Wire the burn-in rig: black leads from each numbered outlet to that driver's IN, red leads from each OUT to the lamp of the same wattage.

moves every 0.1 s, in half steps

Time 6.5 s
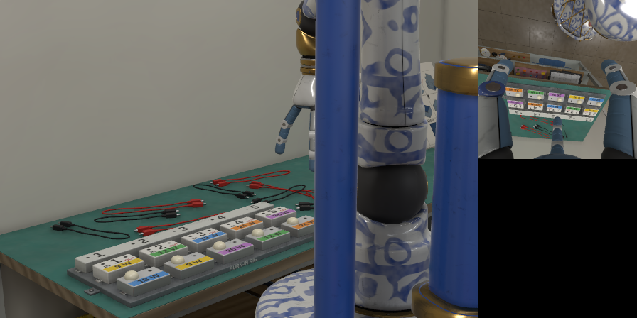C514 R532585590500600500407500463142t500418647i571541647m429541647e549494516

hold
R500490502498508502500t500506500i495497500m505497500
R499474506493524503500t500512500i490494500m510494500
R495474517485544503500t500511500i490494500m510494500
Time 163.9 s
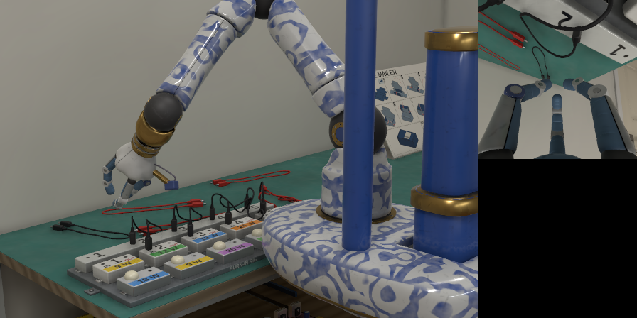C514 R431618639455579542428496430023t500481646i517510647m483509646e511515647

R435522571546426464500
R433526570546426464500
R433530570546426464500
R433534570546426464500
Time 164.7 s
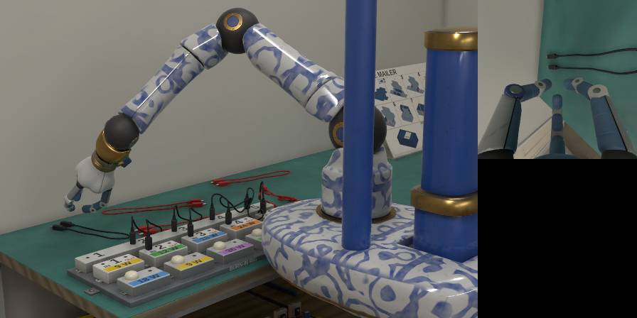C514 R403632668450575543535563430023t500481646i517510647m483509646e497534655

R462544535531454478500
R473536525521470486500
R483526515512484492500
R491516506504492499500
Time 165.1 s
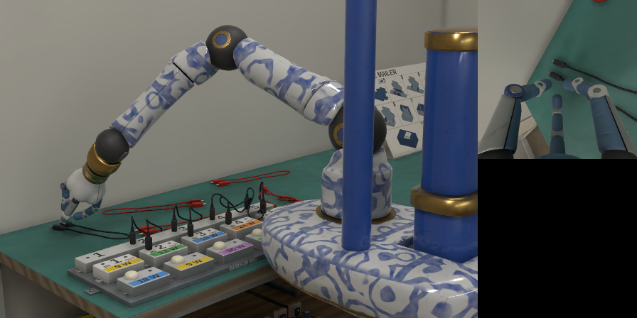C514 R397640674449575543557567452023t500481646i517510647m483509646e492542655

hold
R500502502
hold
hold
hold
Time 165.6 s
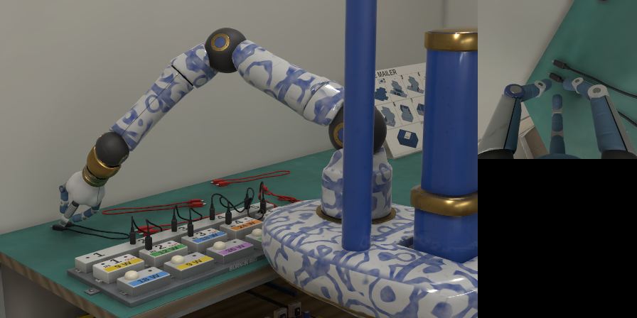C514 R396641674448574542557567453023t500481646i517510647m483509646e491543656

R482506517500490498500
R467516532500482498500
R467526530500486500500
R481528515
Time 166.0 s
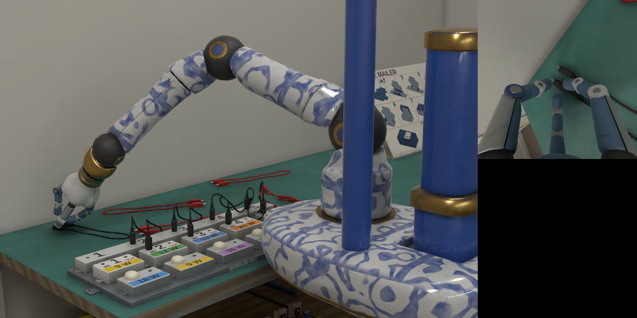C514 R391644679445575538562566458023t500481646i517510647m483509646e490548658

R489524504
R495518503i501500500
R500508502500500500500
R500506500
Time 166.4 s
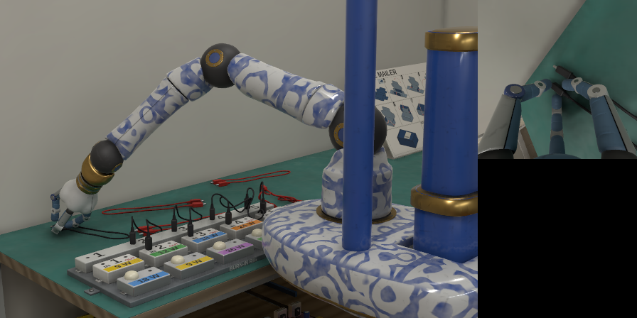C514 R389647679445574538562567459021t500481647i516508646m483508646e489551658

Ri502502501m500502501
Ri502503501m500503501
Rt500503500i499501501m502501501
R500508500t500505500i497500501m504500501
R500510500
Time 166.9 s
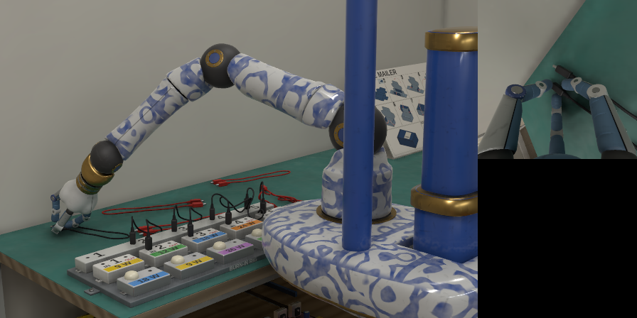C514 R389648679445574538562567459017t500483647i515507646m485507646e489551658

R500510500t500505500i496500501m504500501
Rt500505500i496500501m505500501
R500508502t500505500i500503501m500503501
Rt500505500
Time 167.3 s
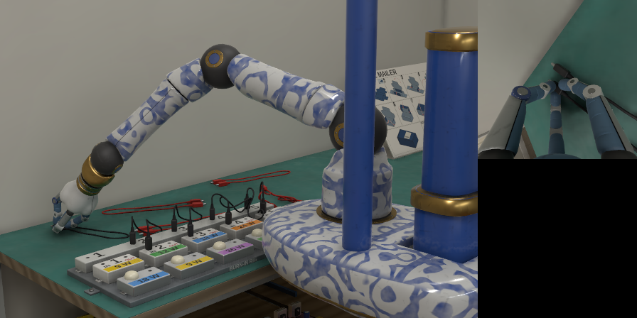C514 R390648679445574538562567459009t500489647i513504646m488504647e488551658

Rt500505498i492499497m508499497
Rt500512493i483493491m518493491
R500508500t500508495i486495494m514495494
Rt500509495i487495494m514495493
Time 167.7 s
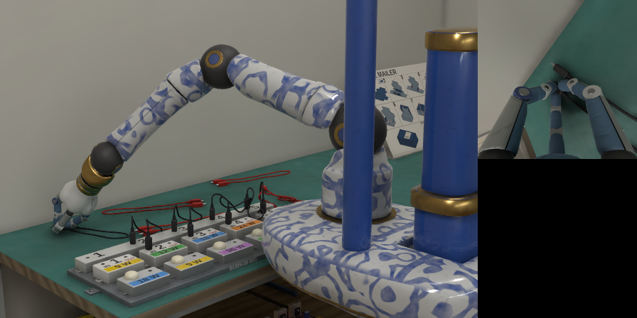C514 R389648679445574538562567459006t500491646i511504646m488503646e488552658

Ri486495493m515495492
Rt500510495i485494492m516494492
Rt500511494i484494491m517494491
Ri483493490m518493490
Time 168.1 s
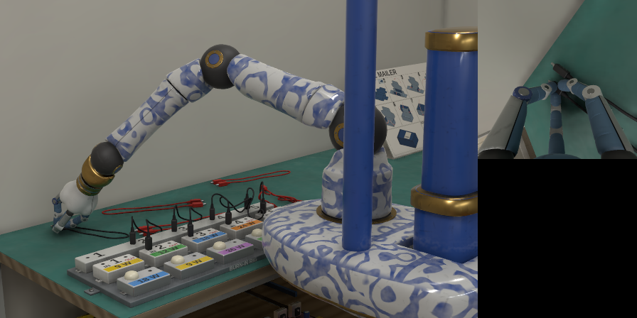C514 R389648679445574538562567459006t500491646i511503646m489503646e488552658

R500506500t500512493i482493489m519493489
R500500500t500513493i481492489m520492488
R500494500t500513493i480492488
R500484500t500513493i479491487m522491487
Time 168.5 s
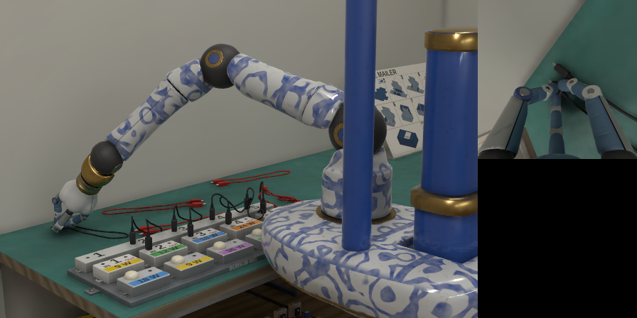C514 R389648679445574538562567459004t500494644i511503646m489503646e489551657

R500476498498502502500t500512493i478491486m523490486
R497462493486520509500i477490485m524490484
R492452488472540517500t500512492i477489484m524489483e510482502
R489452473462556525500i476489483m525489482e505484497
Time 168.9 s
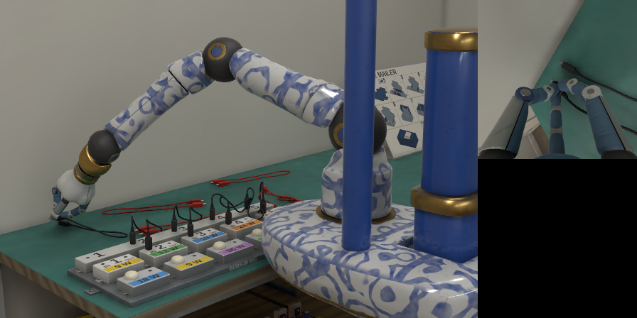C514 R388640678446575538550565444002t500495644i511503646m489503646e490547657

R487456461455566532500t500513491i475488482m526488481e498484487
R490462447452572535500i474488481m527488480e494484478
R496468440452574535500e493484476
R504474431452574535500
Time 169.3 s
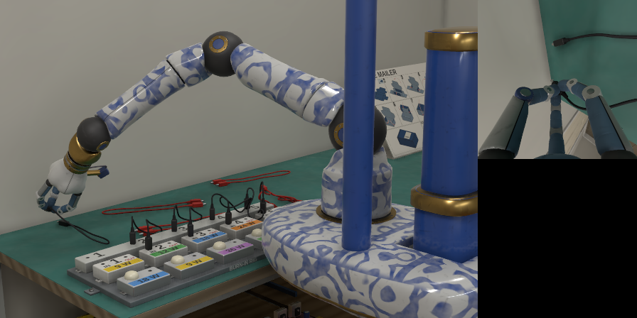C514 R387632667448575540497545411001t500497642i511503646m489503646e489544654

R511476427452574535500
R518480420452574537500
R524480419454574538500
R533484417454576538500e502476472
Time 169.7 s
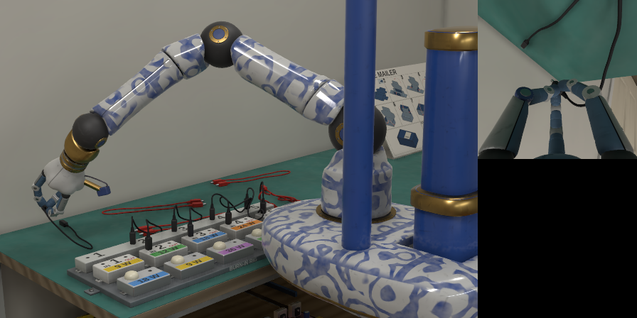C514 R391628651450576541442506419001t500497642i511503646m489503646e489538647

R540486414454576538500e501478474
R546488411456574538500t500511493i473488480e502476470
R553488411456576538500e502474468
R558492412456576538500
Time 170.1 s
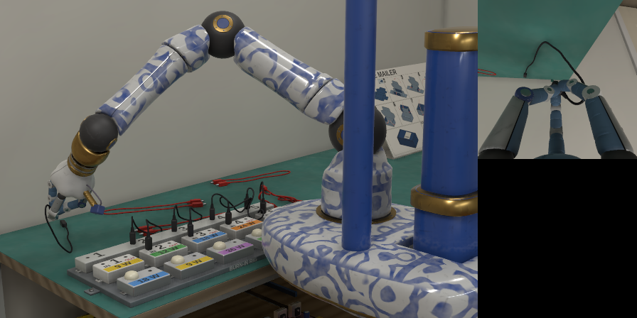C514 R401625633452576544413465466001t500497642i511503646m489503646e490532641

R562498413456576538500
R566504415458574536500
R564508423460570535500m528488479e498490471
R557516440467562532500e494498478
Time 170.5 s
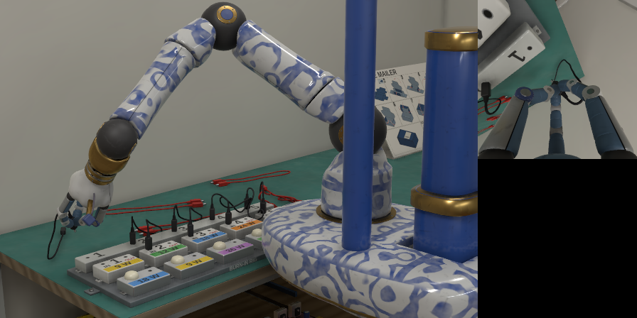C514 R413625617455577545421442519001t500497642i511503646m489503646e490528634

R546522454472552527500
R531526469480538520500
R515524485487524512500
R507516495
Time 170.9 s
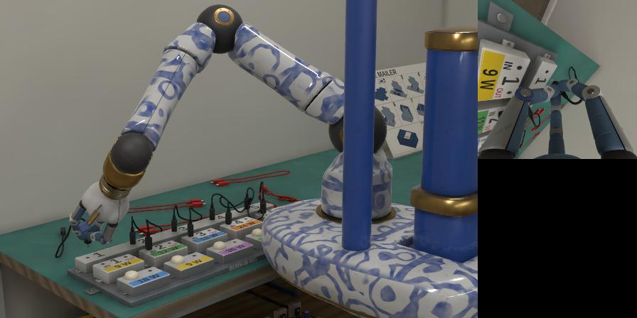C514 R422630609456577546446437555001t500497642i511503646m489503646e488530630

R502508498
hold
Rt500510494i472488480
hold
hold
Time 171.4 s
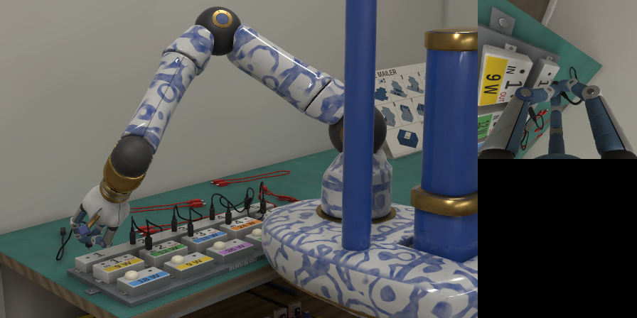C514 R422631608457578546446437556001t500497642i511503646m489503646e488530630

hold
hold
R498510502493500503500
R495518503489500504500
R495518503i472489480m529489479
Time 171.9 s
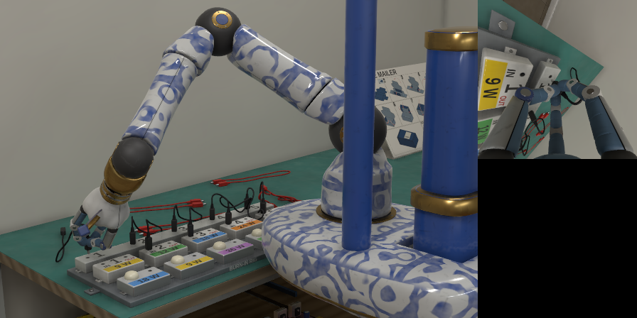C514 R422633609456579543447439558001t500497642i511503646m489503646e488531632

R498514502498500502500
R500514500
R502514500
R500516500
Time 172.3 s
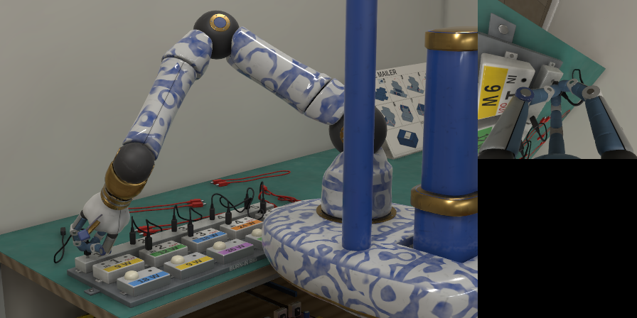C514 R422636609455579542448439559001t500497642i511504646m489503646e486532632

R500518500t500509495i472488479
R500516502
hold
hold
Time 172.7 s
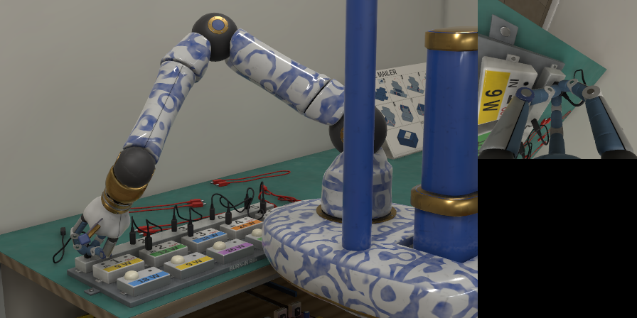C514 R422637609455579542448439559001t500498642i511504646m489504646e486533631

Rt500507496
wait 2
R500504500t500504498i484494491m516493491
R500498498t500501500i499500500m501500500
R505490495t500499500i501500500m499500500
R508480491t500498500i501501500m499501500
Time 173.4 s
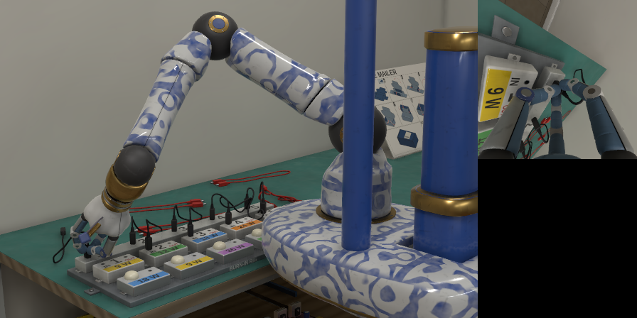C514 R422636608455579542447439559004t500497642i513504647m487505647e486533631

R513466488t500497500i501501499m499501499
R515458489502496498500t500497500i501502499m499502499e518474502
R511450496516478483500t500488502i507505500m494505500e520474502
R500446508531458467500t500486503i506505501m494505500
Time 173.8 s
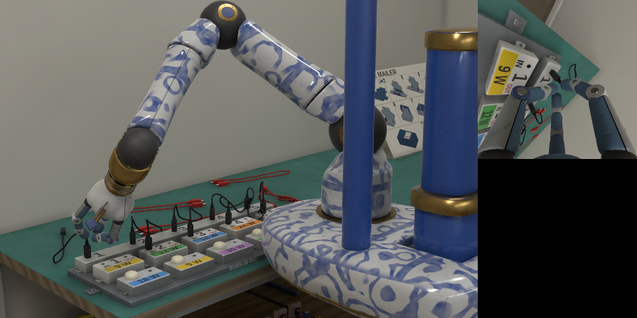C514 R425627607457579543437439548014t500489644i516507646m485508646e490527631

R489460526540442455500t500487503
R477480544543434447500
R467496561544432445500t500496501i501501500m499501500
R464506568544432445500e484528519
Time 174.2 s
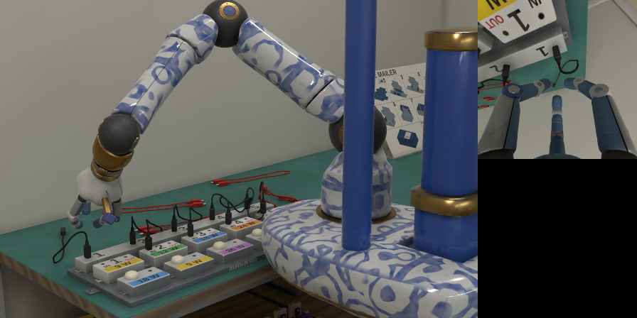C514 R420623615463579548409458500026t500479646i519510647m481510646e491527632

R458512575542432443500i500501500e481536523
R456518579540432441500e480538520
R455520581537430438500e478542518
R455522581535432438500e478544516
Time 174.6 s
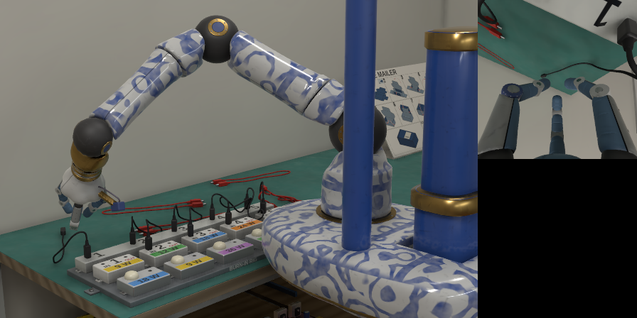C514 R410627634473578556419512443027t500478646i519511647m481510646e487535637

R455526581533432439500e475550511
R455528583531432437500e474554509
R455532583529432435500e474560507
R460534580527436436500e475564503
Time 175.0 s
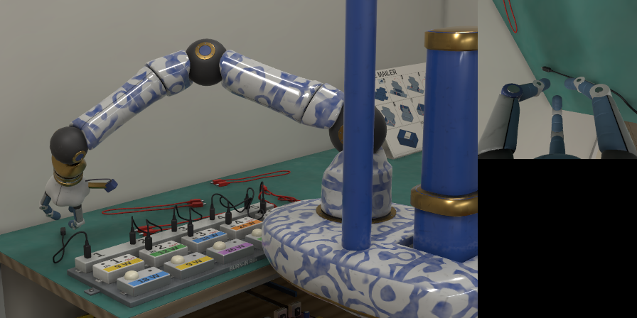C514 R400633651480577561470555422027t500478646i519511647m481510646e481547639

R466534569524442444500
R472534560518450451500
R482528541513466466500
R491522527508480481500
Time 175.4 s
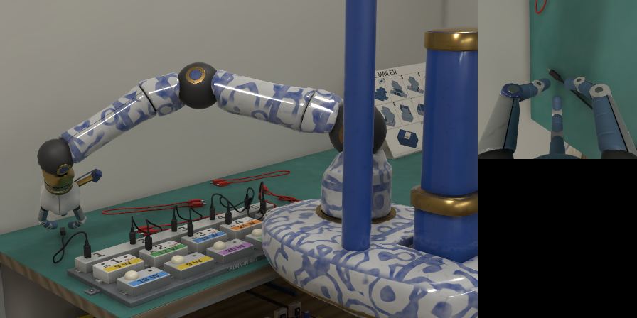C514 R395639662485575565511566426027t500478646i519511647m481510646e477559639

R495512513504490493500
R498506508
R500502502500500500500
hold
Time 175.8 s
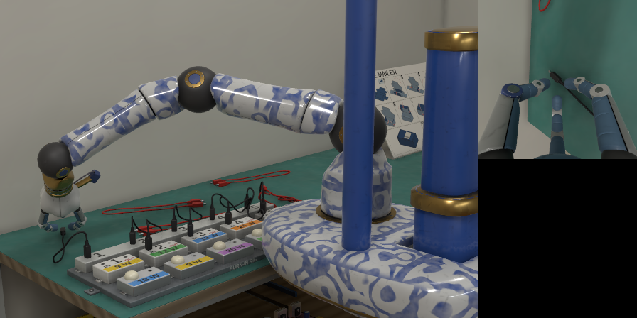C514 R394641664485574565517567428027t500478646i519511647m481510646e477561639

hold
R500500500
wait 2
R493506523500496500500
R487512544500494500500
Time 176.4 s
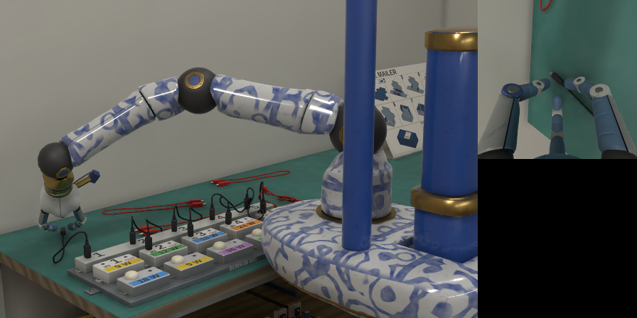C514 R393642667484574565518567428027t500478646i519511647m481510646e477561639

R489522543
R495526525500498500500
R498524512
R499518504
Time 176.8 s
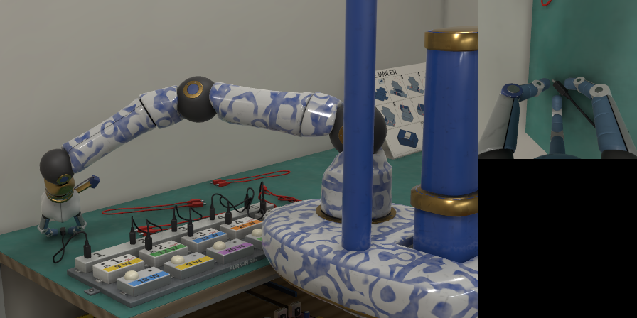C514 R392647672483574565519567428027t500478646i519510646m481510646e476566641

hold
Rm500502501
R500504502i501503501
Ri501504501m500504501
R500506502t500502500i498502501m502502501
R500508502t500504501i496500501m504500501
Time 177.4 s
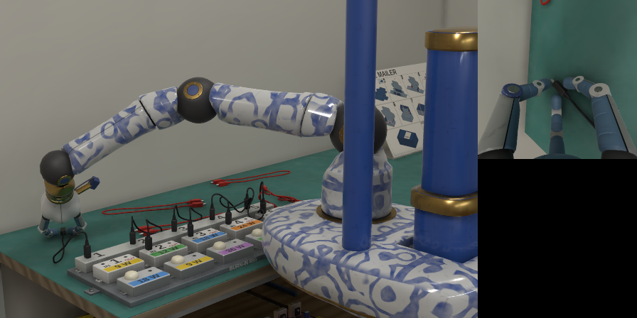C514 R392647672483574565519567428024t500479646i518508646m482508646e476567640

R500510502
R500510502t500505500i496500501m504500501
Rt500506500i496501501m504500501
R502508502t500506500i496501501m504501501
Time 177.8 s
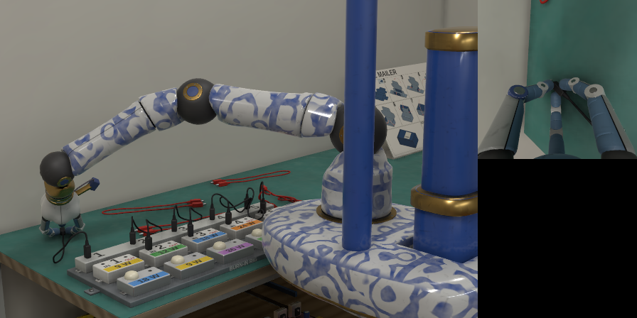C514 R392648672483574565519567428012t500486647i513504646m487504646e476567640

Rt500505500i495501501m505501501
Rt500506500i500504501m500504501
Rt500508496i490498495m510498495
Rt500515491i481493488m520492488
Rt500520486i474488481m527488480
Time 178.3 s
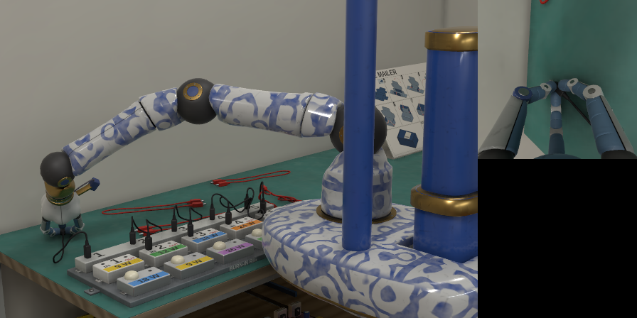C514 R392648672483574565519567428007t500490646i511504645m488503646e476567640

Rm526488481
Rt500517489
Rt500515491m526489482
R500508498
hold
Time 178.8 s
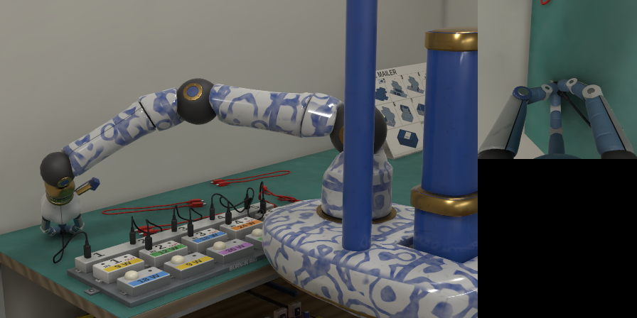C514 R392648672483574565519568429004t500493644i511502645m489502645e476567640

Rt500514492i474490482
hold
Rm527490481
R500502498
R500494498
R500484498
